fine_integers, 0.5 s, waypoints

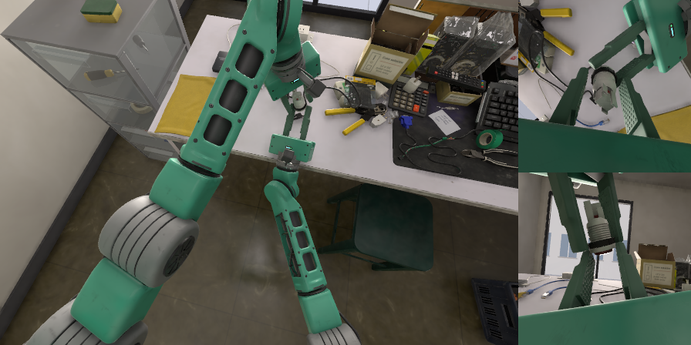R 624 -12 122, 82 0 58, -21 -93 29, 31. L 615 -6 129, 14 -31 -94, -54 77 -34, 45. Base. Camera 254 13 548, 35 8 -93, 23 -97 0
62363,-1246,12207,12909,2348,24953,3071,61513,-591,12934,-9070,29118,-5392,4488,0,0,0

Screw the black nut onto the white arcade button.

62328,-1248,13900,12928,2373,24927,6,60810,764,18862,-9074,29119,-5377,4488,0,11,0
